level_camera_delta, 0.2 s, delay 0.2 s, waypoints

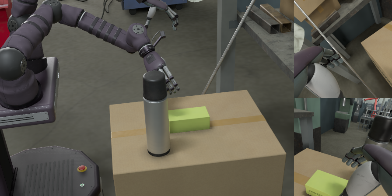R 48 826 1506, 50 86 -12, 11 -20 -97, 110, tips 15 -20 139, 21 104 141, 3 104 141, -13 105 136, -27 106 121. L 7 709 1796, 0 100 0, -99 0 -14, 114, tips 15 24 137, 21 -109 141, 4 -109 140, -13 -110 136, -28 -111 118. Camera 1600, -3 51 86, 100 7 0

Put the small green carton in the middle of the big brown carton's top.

done
